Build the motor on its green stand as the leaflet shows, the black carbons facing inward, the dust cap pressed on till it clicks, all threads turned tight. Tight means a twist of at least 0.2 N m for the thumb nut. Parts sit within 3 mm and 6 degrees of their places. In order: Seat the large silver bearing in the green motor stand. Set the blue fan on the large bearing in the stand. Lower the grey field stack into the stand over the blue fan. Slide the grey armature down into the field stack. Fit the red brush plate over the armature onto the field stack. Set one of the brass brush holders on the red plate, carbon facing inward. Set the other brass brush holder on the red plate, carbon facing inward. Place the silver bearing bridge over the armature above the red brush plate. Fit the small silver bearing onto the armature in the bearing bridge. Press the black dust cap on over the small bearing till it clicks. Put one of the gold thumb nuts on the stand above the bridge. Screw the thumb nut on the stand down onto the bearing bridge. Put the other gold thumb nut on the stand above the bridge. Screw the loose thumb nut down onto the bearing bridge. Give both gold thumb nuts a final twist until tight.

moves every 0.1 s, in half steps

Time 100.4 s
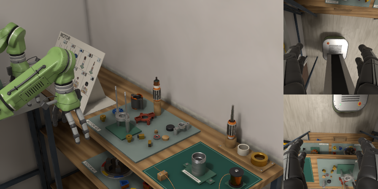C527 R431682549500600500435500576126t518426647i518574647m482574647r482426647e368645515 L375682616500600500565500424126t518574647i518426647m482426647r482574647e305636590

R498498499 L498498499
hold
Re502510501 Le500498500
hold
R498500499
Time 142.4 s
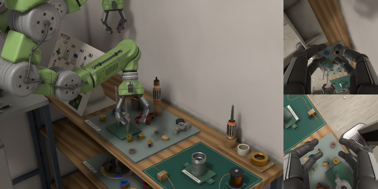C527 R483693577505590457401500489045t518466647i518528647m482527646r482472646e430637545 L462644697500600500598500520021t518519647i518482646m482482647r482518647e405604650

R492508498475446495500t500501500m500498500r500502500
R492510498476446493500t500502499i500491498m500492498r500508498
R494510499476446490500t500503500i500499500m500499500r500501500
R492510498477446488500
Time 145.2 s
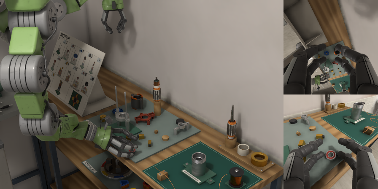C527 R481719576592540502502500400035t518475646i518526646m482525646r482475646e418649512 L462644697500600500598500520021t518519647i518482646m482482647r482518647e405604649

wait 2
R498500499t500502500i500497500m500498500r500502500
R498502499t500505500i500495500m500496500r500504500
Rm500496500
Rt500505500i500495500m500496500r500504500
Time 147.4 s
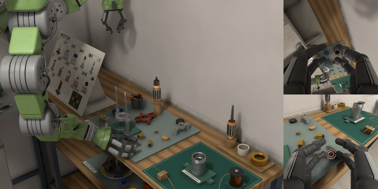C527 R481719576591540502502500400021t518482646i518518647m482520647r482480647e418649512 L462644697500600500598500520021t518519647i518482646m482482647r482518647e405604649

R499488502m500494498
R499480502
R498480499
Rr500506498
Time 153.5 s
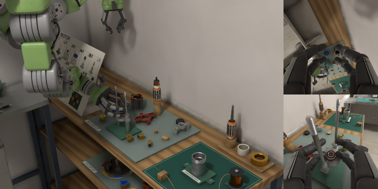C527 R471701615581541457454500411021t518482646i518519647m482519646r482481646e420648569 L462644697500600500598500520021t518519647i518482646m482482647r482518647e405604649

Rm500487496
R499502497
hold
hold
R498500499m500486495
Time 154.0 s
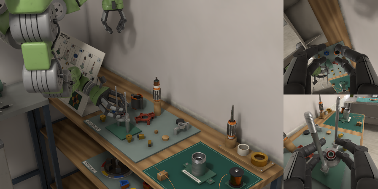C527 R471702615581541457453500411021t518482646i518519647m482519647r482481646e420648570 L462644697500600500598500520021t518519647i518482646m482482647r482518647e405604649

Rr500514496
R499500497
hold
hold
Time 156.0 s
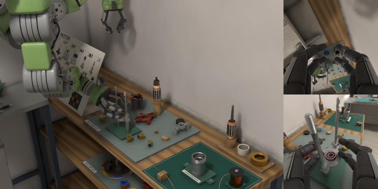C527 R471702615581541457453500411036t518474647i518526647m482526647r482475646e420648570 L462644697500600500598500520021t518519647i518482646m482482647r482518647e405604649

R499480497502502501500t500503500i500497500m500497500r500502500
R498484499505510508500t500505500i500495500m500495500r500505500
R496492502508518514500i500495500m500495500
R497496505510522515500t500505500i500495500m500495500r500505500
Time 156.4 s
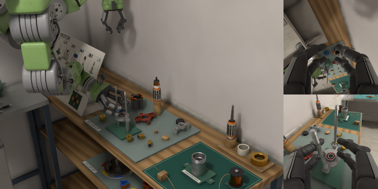C527 R470699615576546454448500415028t518478646i518522647m482522647r482478646e421646571 L462644697500600500598500520021t518519647i518482646m482482647r482518647e405604649

R498498503511522516500t500505500i500495500m500495500r500505500
R496498502513522517500t500505500i500495500m500495500r500505500
R496496502512522514500t500505500i500495500m500495500r500505500
R498496499508514510500t500505500i500495500m500495500r500505500
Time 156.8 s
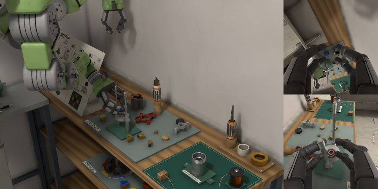C527 R469699616562558447435500424017t518484646i518517647m482517647r482484646e424643575 L462644697500600500598500520021t518519647i518482646m482482647r482518647e405604649

Rt500505500i500495500m500495500r500505500
R498500496t500505500i500495500m500495500r500505500
Rt500505500i500495500m500494500r500505500
Rt500505500i500495500m500494500r500505500
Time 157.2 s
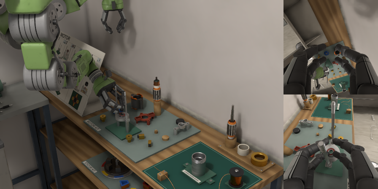C527 R469699616560560447433500425005t518490647i518511647m482511647r482489647e424643575 L462644697500600500598500520021t518519647i518482646m482482647r482518647e405604649

Rt500505500i500495500m500494500r500505500
Rt500504500i500495500m500495500r500505500
Rt500503499i500494498m500494498r500505498
Rt500514493i500479489m500479489r500520489
Rt500518490i500474485m500474484r500526485
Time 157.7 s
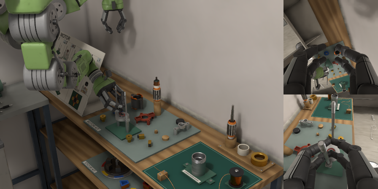C527 R469699616560560447433500425000t518495646i518506646m482505646r482494646e424643575 L462644697500600500598500520021t518519647i518482646m482482647r482518647e405604649

R499504497t500511495i500484492m500484492r500515493
R500508496t500502499i500495498m500495498r500504499
R500514496i500496498m500496498
R499520497i500496498r500504498
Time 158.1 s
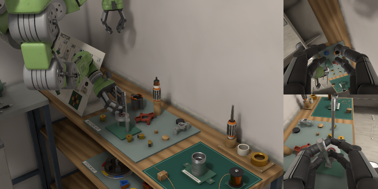C527 R469700616560560447433500425000t518494647i518506647m482505646r482493647e424643575 L462644697500600500598500520021t518519647i518482646m482482647r482518647e405604649

R499526497t500503498i500496498m500496498
R499528495r500504498
R500502496t500502498
R499486495r500503499
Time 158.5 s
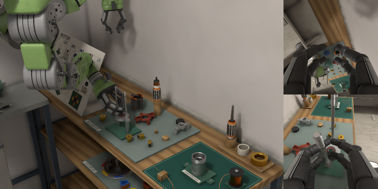C527 R469702616560560446433500425000t518494646i518507646m482506646r482493646e424644576 L462644697500600500598500520021t518519647i518482646m482482647r482518647e405604650

R502480497m500496499
R499482497r500503498
R500490493496492495500t500499500i500501499m500500499r500499499
R501496491493482491500t500492500i500508500m500508500r500492500
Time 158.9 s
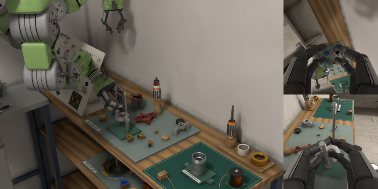C527 R470699616563558448436500423000t518493646i518507646m482506646r482492646e424643575 L462644697500600500598500520021t518519647i518482646m482482647r482518647e405604649

R502500489493478489500t500487501i500513501m500514501r500488501
R504500493493476489500r500489501
R504502493493476489500
R504502493493478489500t500499500m500503500
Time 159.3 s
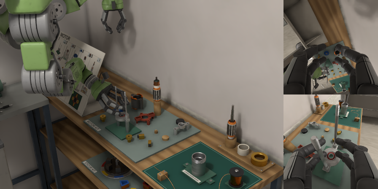C527 R471699615575550457450500413022t518481647i518519647m482519647r482481647e421647569 L462644697500600500598500520021t518519647i518482646m482482647r482518647e405604649

R501500494495488492500r500499500
Ri500499500m500499500r500501500
R499498497501498498500r500501500
Rt500501500
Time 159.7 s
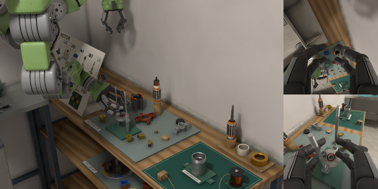C527 R471699615578547459454500411021t518481647i518519647m482519647r482481647e420648566 L462644697500600500598500520021t518519647i518482646m482482647r482518647e405604649

R499498497500500500500r500501500
hold
hold
R499478497502500501500t500499500i500501500r500499500
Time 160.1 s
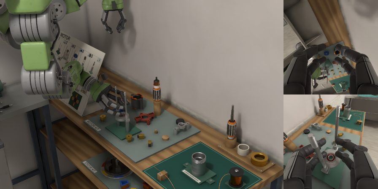C527 R471699615578547459454500411020t518482647i518518647m482519647r482482647e420648566 L462644697500600500598500520021t518519647i518482646m482482647r482518647e405604649

R499452497502500504500
R499420497503500507500
R499398497504500509500
R499382502506498510500
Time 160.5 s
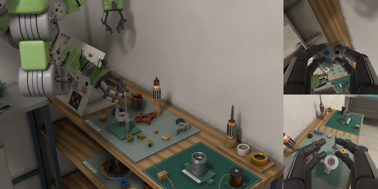C527 R471681615576553461454500411022t518481647i518519647m482519647r482481647e421643563 L462644697500600500598500520021t518519647i518482646m482482647r482518647e405604649

R498382511506490510500t500498500i500502500m500503500r500498500
R490410541503466507500t500492500i500508500m500508500r500492500
R480444572501442503500t500487500i500513500m500514500r500487500
R475476592499426502500t500485500i500515500m500516500r500485500
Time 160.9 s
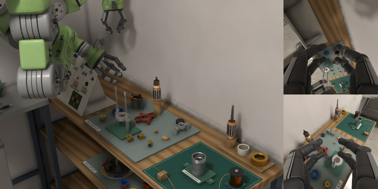C527 R469665626581557485482500402040t518471647i518528647m482528647r482472647e420638560 L462644697500600500598500520021t518519647i518482646m482482647r482518647e405604649

R477498598500420500500
R478520599501420498500e499526467
R478540592501424498500r500497500
R483572564504446498500
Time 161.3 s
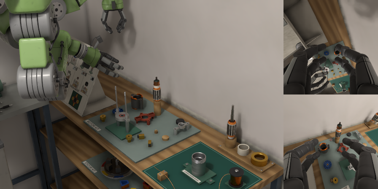C527 R464670647578557527534499406056t518464647i518536647m482536647r482464647e419643554 L462644697500600500598500520021t518519647i518482646m482482647r482518647e405604649

R490606533505470496500
R496624511506486494500
R497628501504494493500
R499624497503498495500
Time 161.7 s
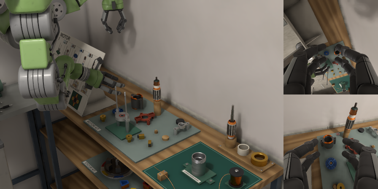C527 R464695651578552535542499409056t518464647i518536647m482537647r482464647e419651552 L462644697500600500598500520021t518519647i518482646m482482647r482518647e405604649

R499616497503498495500
R498592496
R498568496503498499500
R499534497
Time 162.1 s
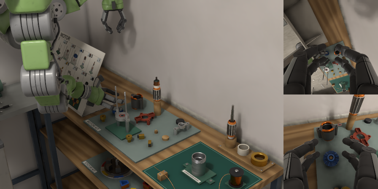C527 R464712651578550537543500410056t518464647i518536647m482537647r482464647e419655555 L462644697500600500598500520021t518519647i518482646m482482647r482518647e405604649

R500512496
R499500497500500500500
hold
hold
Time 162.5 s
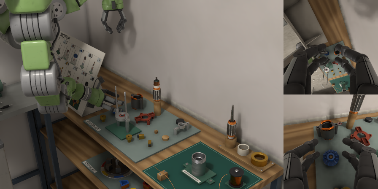C527 R464713651578550537543500410056t518464647i518536647m482537647r482464647e419655555 L462644697500600500598500520021t518519647i518482646m482482647r482518647e405604649

R499512497
R499524497
R500526500
R498522499
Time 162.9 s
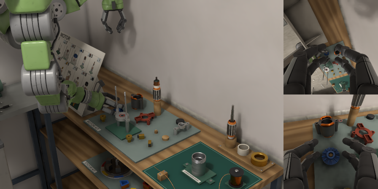C527 R464717651578550537543500410056t518464647i518536647m482537647r482464647e419656556 L462644697500600500598500520021t518519647i518482646m482482647r482518647e405604649

R499512497
hold
hold
Rt500503500i500497500m500497500r500503500
Rt500505500i500494500m500495500r500505500
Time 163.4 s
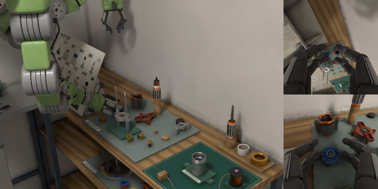C527 R464718651578550537543500410054t518465647i518535647m482536647r482465647e418656557 L462644697500600500598500520021t518519647i518482646m482482647r482518647e405604649

Rt500505500r500505500
Rt500505500i500495500m500494500r500505500
Rt500503499i500495499m500495499r500505499
Rt500507499i500490498m500489498r500510498
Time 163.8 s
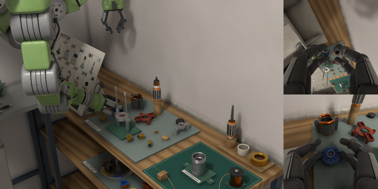C527 R464718651578550537543500410042t518471646i518528647m482530647r482470647e418656557 L462644697500600500598500520021t518519647i518482646m482482647r482518647e405604649

Rt500501500i500500499m500498500r500502500
Ri500502500
Rr500502500
Rm500498499
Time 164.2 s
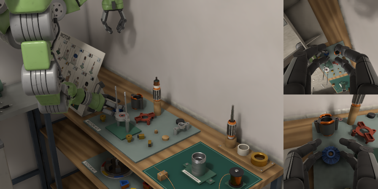C527 R464718651578550537543500410041t518471646i518528646m482531647r482469647e418656557 L462644697500600500598500520021t518519647i518482646m482482647r482518647e405604649

Rm500497499
Rr500503500
Rm500497499
Rr500504499
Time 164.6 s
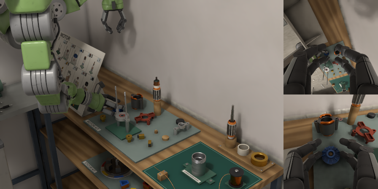C527 R464718651578550537543500410041t518471646i518528646m482530647r482469647e418656557 L462644697500600500598500520021t518519647i518482646m482482647r482518647e405604649

Rm500496499r500504499
R499496497
R498488499r500504499
R498474499
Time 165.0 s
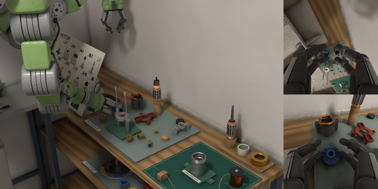C527 R463717651578550537543500410041t518471646i518528646m482530646r482470647e419656557 L462644697500600500598500520021t518519647i518482646m482482647r482518647e405604649

R499454497501500503500
R500434496500500504500m500495500r500505499
R501414498497500505500
R501402498497502505500
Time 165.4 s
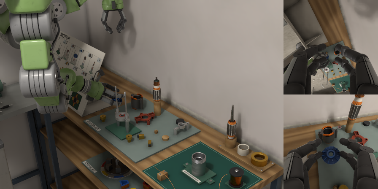C527 R464702651576553537543500410041t518471646i518528646m482530647r482470647e419654553 L462644697500600500598500520021t518519647i518482646m482482647r482518647e405604649

R501394498497502505500m500494499
R501394494497504505500
R502398480497514505500
R506404466498524503500m500494499r500506499
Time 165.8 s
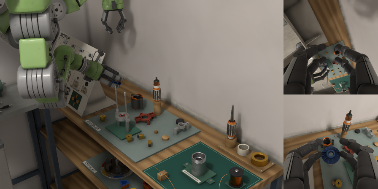C527 R464681648576557531537500407041t518471646i518529646m482530647r482470647e419648551 L462644697500600500598500520021t518519647i518482646m482482647r482518647e405604649

R509414450499536502500
R513424435500546500500
R516442421500556500500
R520462412498562499500m500493498
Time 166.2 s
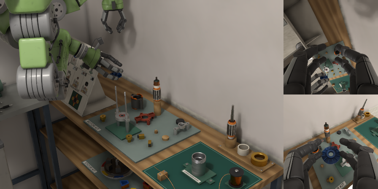C527 R467667634581558505505501400041t518471646i518529646m482530647r482470647e419643554 L462644697500600500598500520021t518519647i518482646m482482647r482518647e405604649

R521488410498566499500
R520510412498564499500
R517522429499552497500r500507499
R512522449499538497500m500493499
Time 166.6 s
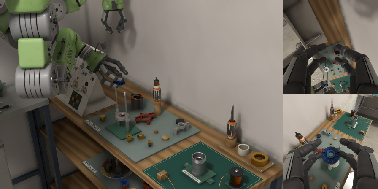C527 R471669617577557473467500406041t518471646i518529646m482529646r482470647e420639557 L462644697500600500598500520021t518519647i518482646m482482647r482518647e405604649

R506512471
R502504489500508500500
R500500496
Rr500508499
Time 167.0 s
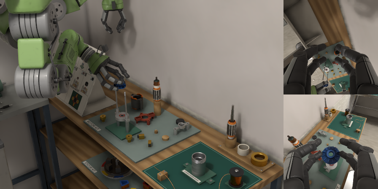C527 R472670615575557468461500408041t518471646i518529646m482530647r482470647e421638557 L462644697500600500598500520021t518519647i518482646m482482647r482518647e405604649

hold
hold
R498520499498500496500m500492498
R498544499497500493500
R497570501496500491500
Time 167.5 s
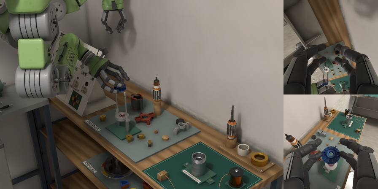C527 R472674615577555467461500408041t518471646i518529646m482529647r482470647e421640558 L462644697500600500598500520021t518519647i518482646m482482647r482518647e405604649

R497582501495498488500
R497588498496498491500
R498586496r500509498
R499574497
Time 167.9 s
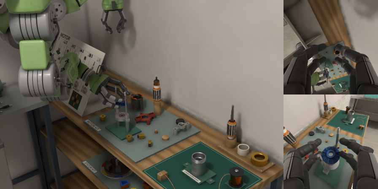C527 R471692615580549466461499408041t518471646i518529646m482529646r482470647e420647560 L462644697500600500598500520021t518519647i518482646m482482647r482518647e405604649

R499558497m500492499
R499532497
hold
Rr500509498
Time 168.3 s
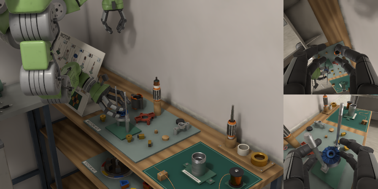C527 R471700615580550466461500408041t518471646i518529646m482530647r482471647e420650561 L462644697500600500598500520021t518519647i518482646m482482647r482518647e405604649

Rm500491498
hold
R499504497
R498508496
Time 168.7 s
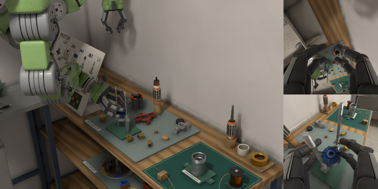C527 R471701615580550466461500408041t518471646i518529646m482530647r482471647e420650561 L462644697500600500598500520021t518519647i518482646m482482647r482518647e405604649

R497510498
R498510499r500509497
Rm500490498
R499500497
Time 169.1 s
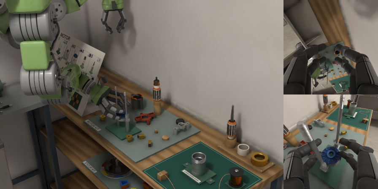C527 R471702615580550466461500408041t518471646i518529646m482530647r482471646e420650562 L462644697500600500598500520021t518519647i518482646m482482647r482518647e405604649

Rr500509498
hold
Rt500497500i500503500m500493498r500506499
Rt500493500i500507500m500498498r500501499
Rm500499498r500500499
Rm500500498r500499499
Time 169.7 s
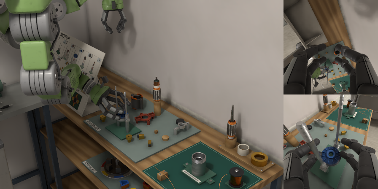C527 R471702615580550467461500408052t518466646i518533646m482530646r482469646e420650561 L462644697500600500598500520021t518519647i518482646m482482647r482518647e405604649

Rm500501499r500498500
Rm500502500r500498500
Rm500503501r500497501
Rm500504501r500497501
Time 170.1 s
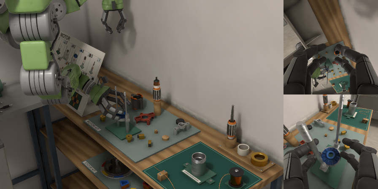C527 R471702615580550467461500408055t518465646i518535646m482532645r482467646e420650561 L462644697500600500598500520021t518519647i518482646m482482647r482518647e405604649

Rm500504501r500497501
Rm500503501
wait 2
R499476497502500501500
R499450497502500504500
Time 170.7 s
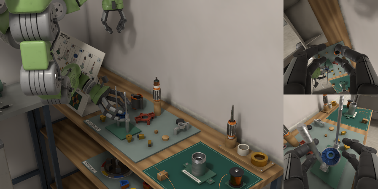C527 R471701615580550467462500408055t518465646i518535646m482536647r482465647e420650561 L462644697500600500598500520021t518519647i518482646m482482647r482518647e405604649

R499420497501500505500
R501396498503500507500
R502380504504502509500
R505380515507508516500t500497500i500503500m500502500r500497500
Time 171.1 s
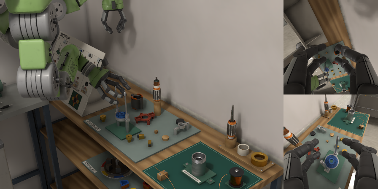C527 R471681615577556468462500408055t518464646i518535646m482536647r482465647e421644558 L462644697500600500598500520021t518519647i518482646m482482647r482518647e405604649

R516408551516520533500
R528446589524530549500t500498500
R536484612532534556500r500499500
R537516615537536555500
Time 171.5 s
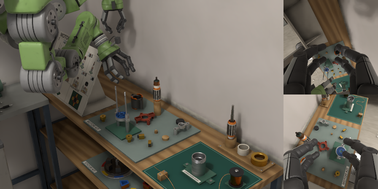C527 R475669631550580467445500416060t518462646i518538646m482538647r482462647e429630577 L462644697500600500598500520021t518519647i518482646m482482647r482518647e405604649

R534544607540534550500
R531564593542532543500
R528578582540528538500e562504537
R523586574541526533500
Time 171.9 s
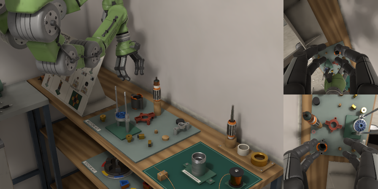C527 R482682653515597482427499431060t518462646i518538646m482538647r482462647e443629592 L462644697500600500598500520021t518519647i518482646m482482647r482518647e405604649

R515598560534522525500
R510602541525516517500
R505590524515508509500
R500568507510504503500
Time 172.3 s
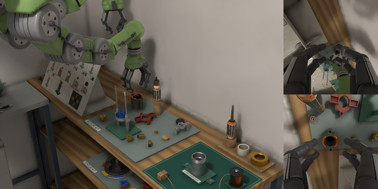C527 R484701663500600497420498440060t518462646i518538646m482538647r482462647e450629596 L462644697500600500598500520021t518519647i518482646m482482647r482518647e405604649

R497538498
hold
hold
hold
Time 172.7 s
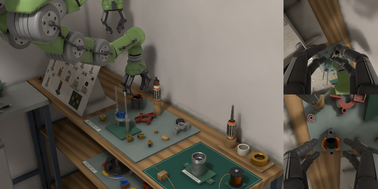C527 R484706663500600500419499441060t518462646i518538646m482538647r482462647e450630595 L462644697500600500598500520021t518519647i518482646m482482647r482518647e405604649

hold
R499500497
R498506496
R495516497501498498500
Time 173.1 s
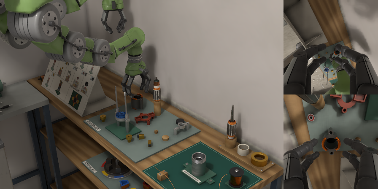C527 R484707664500600500419500441060t518462646i518538646m482538647r482462647e450630595 L462644697500600500598500520021t518519647i518482646m482482647r482518647e405604649

R495526497
R498530496
R500528496
R500524496
